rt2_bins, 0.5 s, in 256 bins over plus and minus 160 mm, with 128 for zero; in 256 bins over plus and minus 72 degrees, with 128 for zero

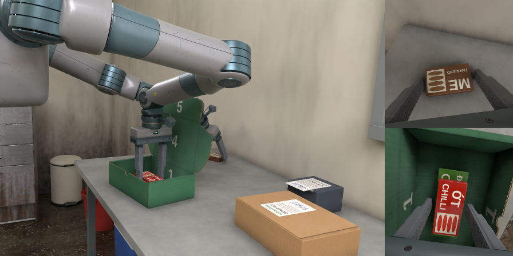R 470 -5 44, 0 0 -100, -100 0 0, 68. L 902 182 21, 56 15 -81, 25 -97 0, 104. Base. Camera -157 -1009 434, 61 77 -19, 79 -61 4

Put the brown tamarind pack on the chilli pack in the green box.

0 128 128 128 128 128 128 119 128 128 127 128 127 128 61 128 128 128
